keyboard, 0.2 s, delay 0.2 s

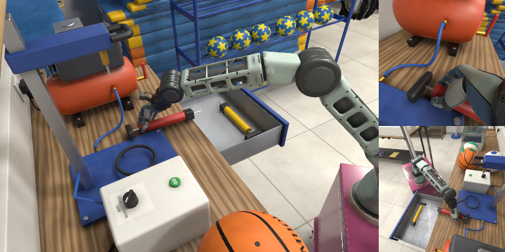R -222 645 742, -42 81 -41, -40 24 89, 28, tips 13 18 105, 17 58 105, 4 59 105, -11 56 102, -23 57 92. Camera 1576, -5 66 75, 100 8 0

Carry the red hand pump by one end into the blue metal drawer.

> d3 r23 w2 x14
